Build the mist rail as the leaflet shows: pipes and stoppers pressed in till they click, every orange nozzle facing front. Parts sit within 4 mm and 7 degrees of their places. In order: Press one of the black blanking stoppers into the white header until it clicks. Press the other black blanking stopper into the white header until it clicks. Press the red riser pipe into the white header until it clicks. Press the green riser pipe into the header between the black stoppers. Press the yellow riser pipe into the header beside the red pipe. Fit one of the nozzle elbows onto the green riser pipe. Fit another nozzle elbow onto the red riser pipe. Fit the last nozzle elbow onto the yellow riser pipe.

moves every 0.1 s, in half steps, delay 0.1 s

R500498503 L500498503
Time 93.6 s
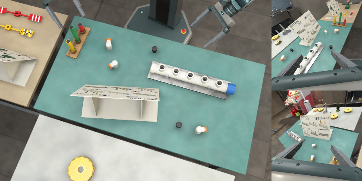C571 R411787439544565438411541480128e365798544 L566807426432565466461508592128e673760509

B499503500
B498509500
B495519500
B493530500
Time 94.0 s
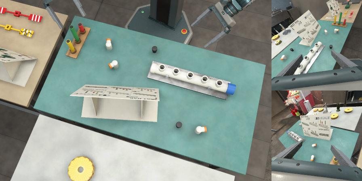C571 R413787438544564438411541480128e366798543 L568807426433565466461508592128e675760508

B490539500
B489547499
B487554499
B486560499
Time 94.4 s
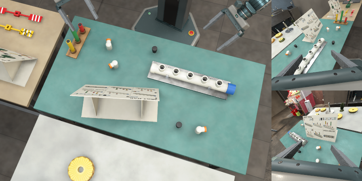C571 R430787434544565438411541480128e381798539 L585807421432565466461508592128e689760504

B484565500
B483568500
B483570500
B483570499
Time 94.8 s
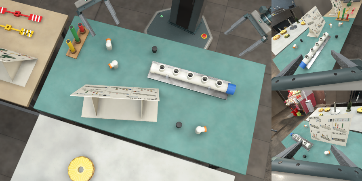C571 R457787426544565438411541480128e407798532 L612807413432565466462508592128e715760496

B483569499
B484566499
B485562500
B486557500
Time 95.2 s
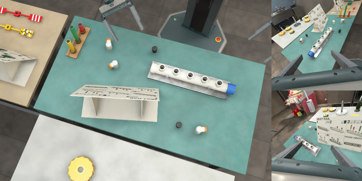C571 R485787417543565437411541480128e435798524 L640807404432565466462508592128e743760487

B488550500
B490543499
B492534500
B494525500
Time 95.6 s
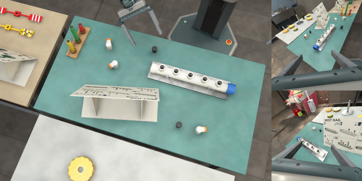C571 R504787411543565437411541480128e456798517 L659807398432565466462508592128e764760480

B496514500
hold
hold
hold
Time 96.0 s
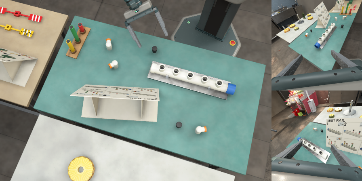C571 R509787410543565437411541480128e464798516 L664807397432565466462508592128e771760478

hold
hold
hold
hold
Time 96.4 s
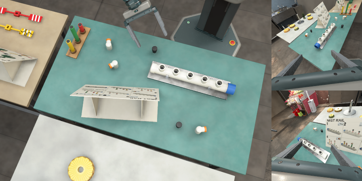C571 R509787410544565437411541480128e463798515 L664807397432565466462508592128e771760479

hold
L486502485
L472506468500500500497
L450512443
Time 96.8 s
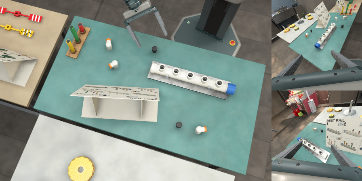C571 R509787410544565437411541480128e463798515 L664807396432565466462508592128e771760478

L436516428501498498500
L427520426501496498500
L425520437501494498492
L419526452502494501500e465572370
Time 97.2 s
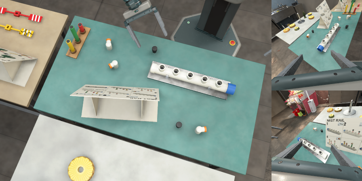C571 R509787410543565437411541480128e463798515 L652810383433566466461507592117e767760458

L411530464503494500493e456610358
L410532471503494500500
L419530477501492498500
L426528480500492500495
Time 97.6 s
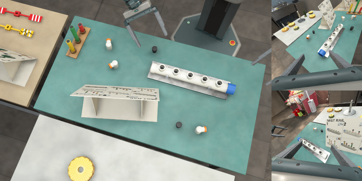C571 R509787410543565437411541480128e463798516 L637816376435568466458506591110e760776434

L425528481501492498500e410648395
L420528478503492500493
L410530468504492498500
L400534454504492498494
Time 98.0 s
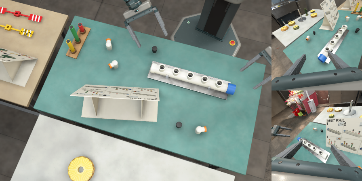C571 R509787410543565437411541480128e463798515 L624821372437568464454505589098e746803416

L394536445504490498500
L392536441502490497493
L392536441502490497500
L394536439502490497493
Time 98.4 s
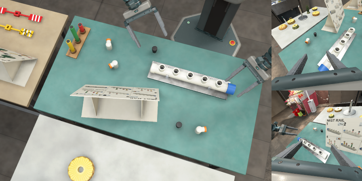C571 R509787410543565437411541480128e463798516 L605828362440570462449503586085e723818401

L394536439503490500500
L395536438503488500493
L396538439503488500500
L396536439501488498494
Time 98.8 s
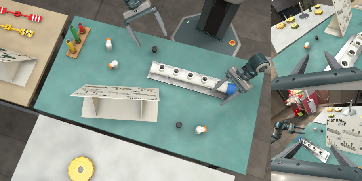C571 R509787410543565437411541480128e463798516 L586834351443572461444501583071e700826393

L396536439501490498500
L395536438501490498496
L396538436503492500500
L397536437503492500500
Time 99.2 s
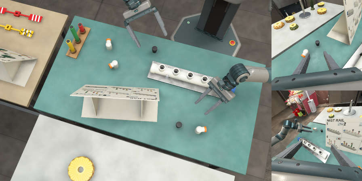C571 R509787410543565437411541480128e463798516 L567841340447574459439501580061e679829389

L404534442500494500500
L415530447
L434524458
L454516468499498502497
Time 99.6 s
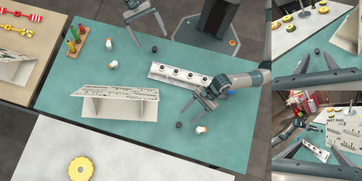C571 R509787410543565437411541480128e463798516 L550847330449575458437500578061e660828388

L475508480499498502497
hold
hold
hold
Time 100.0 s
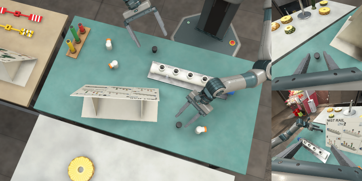C571 R509787410544565437411541480128e463798516 L545849327449574457436500577058e653827389

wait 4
L503496502
hold
hold
hold
L496510495
L491524489500500500496
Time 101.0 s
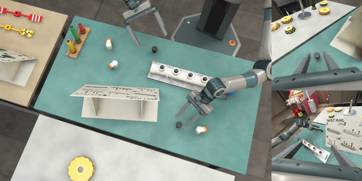C571 R509787410544565437411541480128e463798516 L545849327448574457436500577058e654827389

L486542485
L486550485
L491548489
L495536494
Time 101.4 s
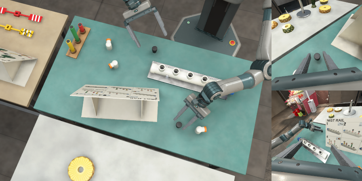C571 R509787410544565437411541480128e463798516 L543856324449575458436500577054e651829390

L498520499
hold
hold
L502498501500500500460
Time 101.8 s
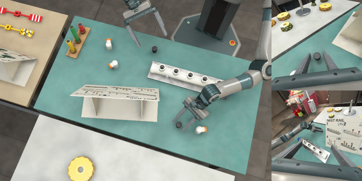C571 R509787410544565437411541480128e463798516 L542860324449574457436500577054e650831391

L502498501500500500460
L502496501500500500460
L503496502500500500470
hold
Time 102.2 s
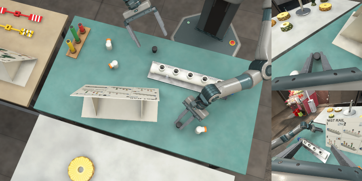C571 R509787410544565437411541480128e463798516 L542860324449575457436500577030e650831391

hold
L502498501
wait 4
L504476505
L505454513
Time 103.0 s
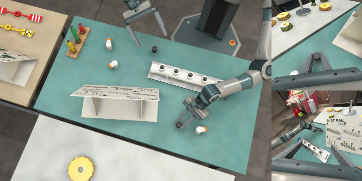C571 R509787410544565437411541480128e463798516 L542860324449575457436500577030e650831391

L513430541
L520424573500502500500
L528428598500504500500
L532438614500506500500
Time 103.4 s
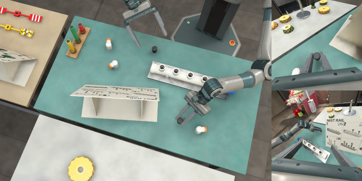C571 R509787410544565437411541480128e463798516 L543851330449574457436500577030e653828389

L535450623501506498500
L536456629501506498500
L535462630503506500500
L537468631503506500500
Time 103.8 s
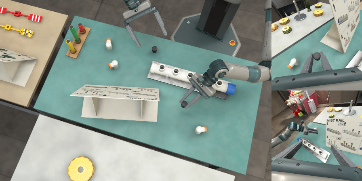C571 R509787410544565437411541480128e463798516 L549841350447574458439501579030e660829389

L536472633501508498500
L537478631
L534486622501506498500
L530494610
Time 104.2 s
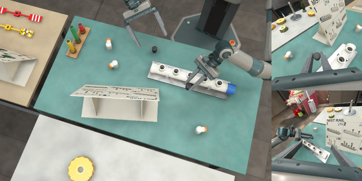C571 R509787410544565437411541480128e463798516 L555836372446574460442501581030e663830389

L523502585
L517510559
L510510531
hold
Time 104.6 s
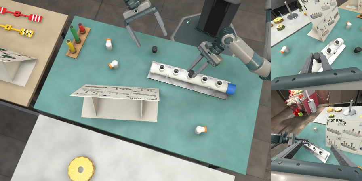C571 R509787410544565437411541480128e463798516 L559836388445574461443501582030e662832390

hold
hold
L502504504
L504510505
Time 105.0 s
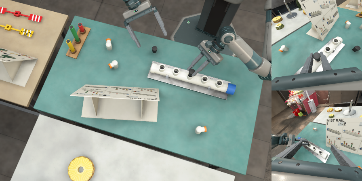C571 R509787410544565437411541480128e463798516 L559836390445575462443501582030e662833390

L504516505499500502500
L503516502
L502516501
L502516501
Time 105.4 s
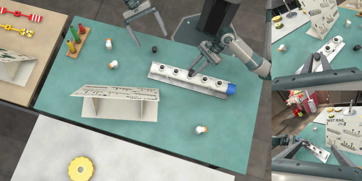C571 R509787410544565437411541480128e463798516 L559839390445574461443501582030e663835391

L502520501
L502526501
L502528501
L502530501
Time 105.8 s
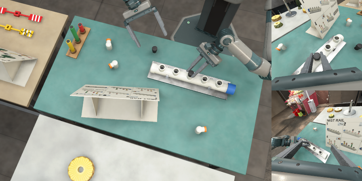C571 R509787410544565437411541480128e463798516 L559843390445574461443501582030e664837392

L503528502
L503530502
L503532502
L503530502
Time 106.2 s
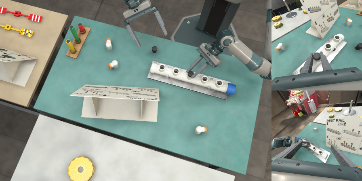C571 R509787411544565437411541480128e463798516 L559845390443572460443501582030e667839393

L503518502
L503508502
L502500504
L502496504
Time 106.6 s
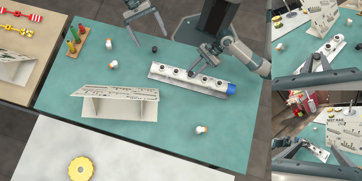C571 R508787410544565437411541480128e463798516 L559845390444572460443500582030e667839393

L502494504
hold
hold
hold
L503496502500502500523
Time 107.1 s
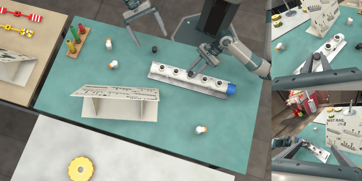C571 R509787410544565437411541480128e463798516 L559845390445574461443501582030e665838393

L503498502
L503500502
hold
hold
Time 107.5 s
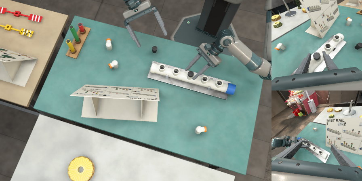C571 R509787411544565437411541480128e463798516 L559845390445574461443501582053e666838393

hold
hold
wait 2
R496494517501504506500 L500480503
R490492532502506514500 L497462508
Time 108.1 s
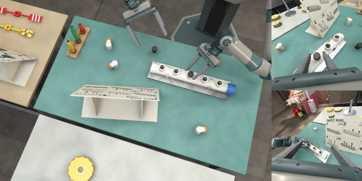C571 R509787410544565437411541480128e463798516 L559845390445574462443501582053e666838393

R481488548504512525500 L479448527501504498500e454464485
R477488557508516533500 L457452550501510498503e439448482
R473486559509520539500 L435468574502516494500e419450487
R471488558508522540500 L421486591502522494500e408466498
